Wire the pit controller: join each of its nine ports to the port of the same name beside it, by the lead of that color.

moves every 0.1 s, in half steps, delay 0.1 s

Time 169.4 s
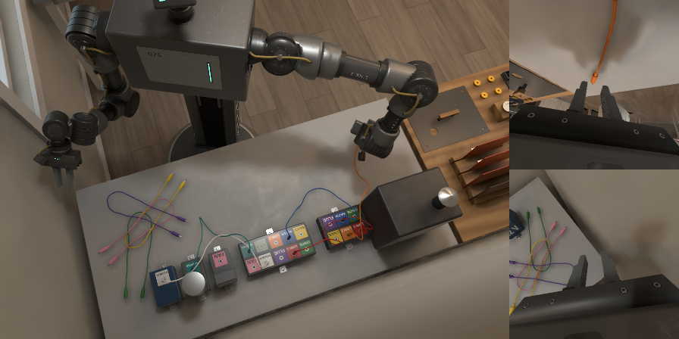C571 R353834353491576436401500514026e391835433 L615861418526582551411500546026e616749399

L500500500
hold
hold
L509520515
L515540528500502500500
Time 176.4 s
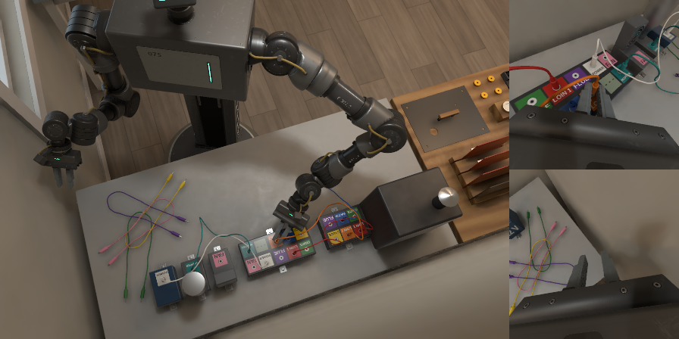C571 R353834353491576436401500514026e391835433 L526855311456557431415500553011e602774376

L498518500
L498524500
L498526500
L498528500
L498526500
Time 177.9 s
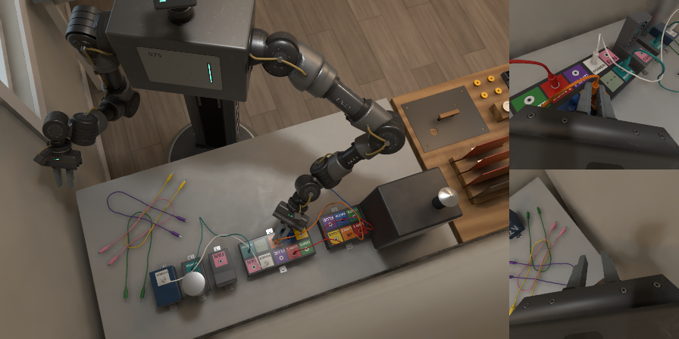C571 R353834353491576436401500514026e391835433 L526857311457557431415500553011e601775376

L498498500500500502510
L498498500500500502515
hold
L502502500
hold
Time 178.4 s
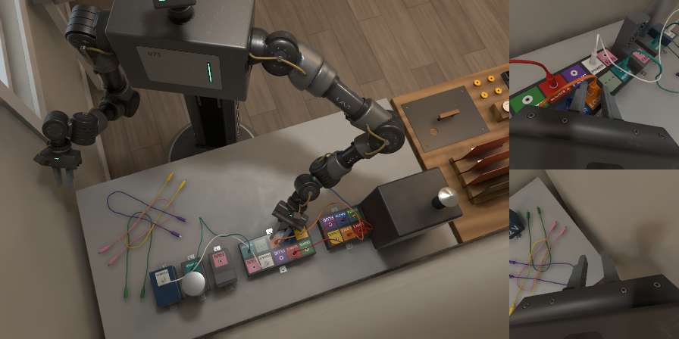C571 R352834353491576436401500514026e391835433 L525857311456557431415500553026e601775376

L504502499
L512488512
L521470529
L530442544
L535418553
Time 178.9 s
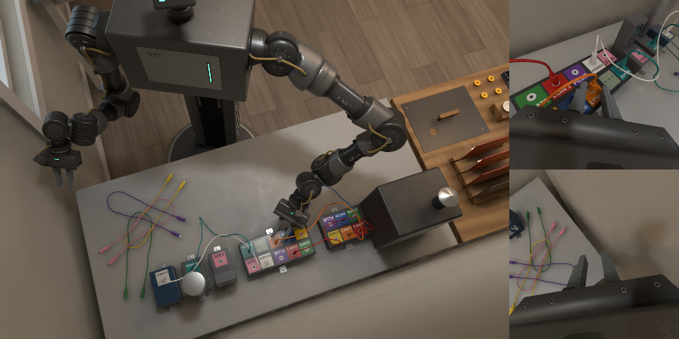C571 R352834353491576436401500514026e391835433 L528853314456557431415499553026e605771380

L546404557
L557408561
L574424569
L588442576
L595454581
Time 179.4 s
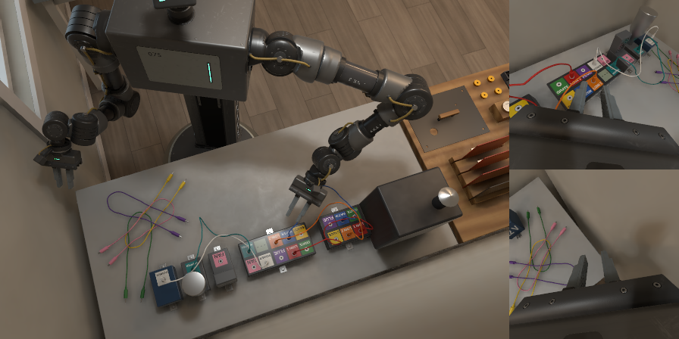C571 R352834353491576436401500514026e391835433 L540833328457557431415500553026e615752395

L597456581e511402591
L594456577e502404587
L587458571e495412578
L567468558e491434556
L545480539
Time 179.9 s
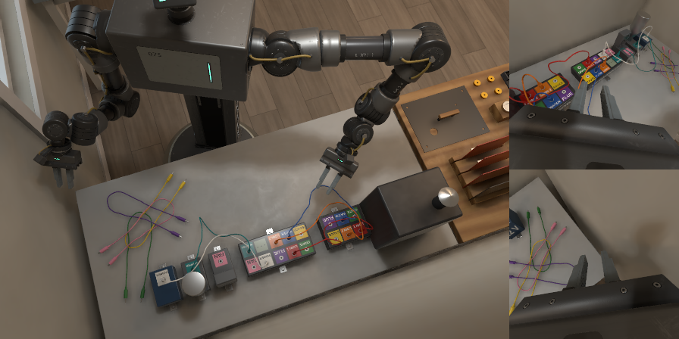C571 R353834353491576436401500514026e391835433 L563822347456557431415500553026e617728417

L521490519
L509496505
hold
hold
hold
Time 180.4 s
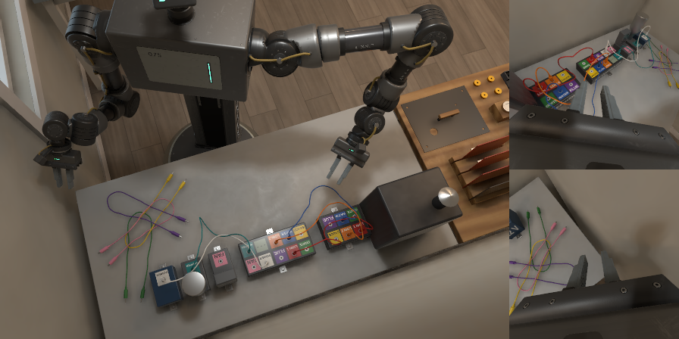C571 R353834353491576436401500514026e391835433 L569819353456557431415500553026e616722422

B500500504
B500500514
B500500530
R502500500 L502500502 B500500546
B500500559
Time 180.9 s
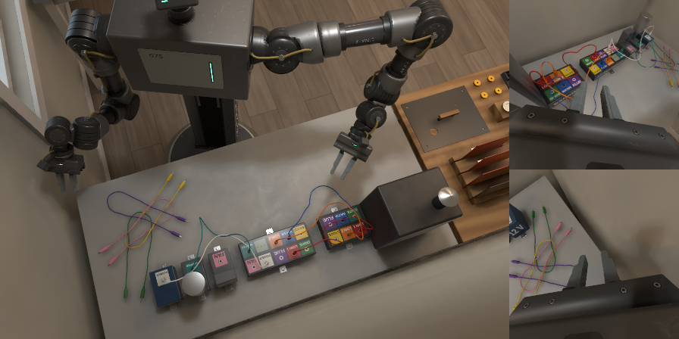C571 R358834347495576436400501509026e391835430 L574819359460557428412500548026e617722428

R502498500 L503500504 B500500568
R502498500 B500500572
L500500502 B500500573
B500500570
B500500564
